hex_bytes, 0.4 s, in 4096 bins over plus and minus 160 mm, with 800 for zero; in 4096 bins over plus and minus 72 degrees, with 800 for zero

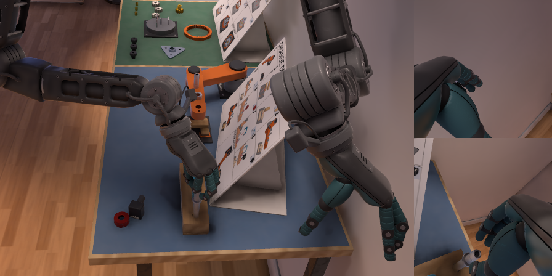R 31 731 686, 0 100 0, 71 0 -71, 31, tips 15 24 124, 23 70 125, 6 69 125, -10 40 66. L 234 513 394, -7 96 -27, -96 1 29, 96, tips 15 12 123, 21 -106 124, 4 -106 125, -13 -107 122. Camera 1628, 4 65 76, 100 -7 0

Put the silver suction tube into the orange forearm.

7F77FB8D6800800800ACF800800800800800800800800800800800800800800800800800800000800800800800800800800800800800800800
